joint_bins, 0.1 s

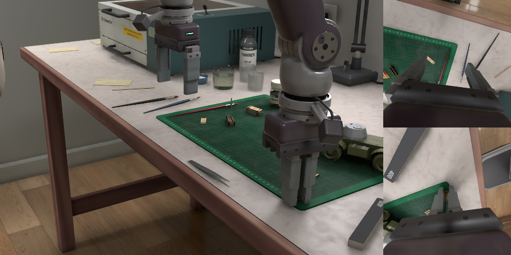R joints 13 52 29 72 0 26 -90, 489 -291 15, 0 0 -100, -98 22 0, 12. L joints -10 52 18 72 0 37 10, 533 106 80, 0 0 -100, 0 100 0, 94. Torso joints 756. Camera 3 -748 374, 52 77 -37, 83 -55 0

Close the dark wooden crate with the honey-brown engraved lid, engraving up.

128 128 128 128 128 128 129 25 128 128 128 128 128 128 128 255 128
